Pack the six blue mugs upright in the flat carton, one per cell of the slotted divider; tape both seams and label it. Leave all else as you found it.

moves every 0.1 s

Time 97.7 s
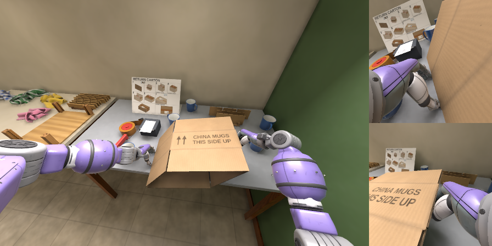C541 R562622349443582504507501600000t514540624i521550625m504550625r488551621e580600251 L455660355526597501500501400069t514494625i521410626m504410625r488407621e406564289 E507541

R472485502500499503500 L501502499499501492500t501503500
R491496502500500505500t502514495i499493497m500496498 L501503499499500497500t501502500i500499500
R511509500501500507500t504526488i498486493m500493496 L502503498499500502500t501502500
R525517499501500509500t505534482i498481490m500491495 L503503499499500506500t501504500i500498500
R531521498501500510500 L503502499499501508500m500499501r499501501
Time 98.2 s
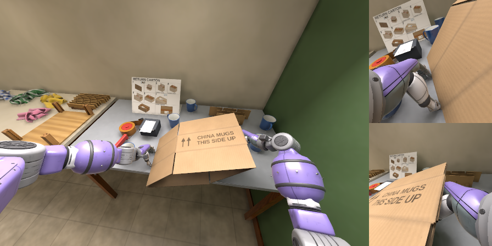C541 R561623349435576504507500600000t513544623i522547624m503548624r488551621e579600251 L455660354525597501501501400073t514497625i521409626m504408625r488406621e405564288 E507541

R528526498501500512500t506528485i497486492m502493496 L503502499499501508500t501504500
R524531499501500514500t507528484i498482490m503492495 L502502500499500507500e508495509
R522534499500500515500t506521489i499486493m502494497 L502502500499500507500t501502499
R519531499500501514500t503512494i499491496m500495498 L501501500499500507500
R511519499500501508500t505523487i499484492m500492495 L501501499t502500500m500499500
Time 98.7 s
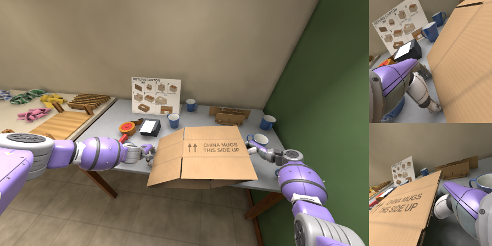C541 R574639348416555505507501600000t513546622i521550625m504550625r488551621e582596257 L455660354511599500500500400077t515500624i521408626m504408626r487407622e409562292 E507541

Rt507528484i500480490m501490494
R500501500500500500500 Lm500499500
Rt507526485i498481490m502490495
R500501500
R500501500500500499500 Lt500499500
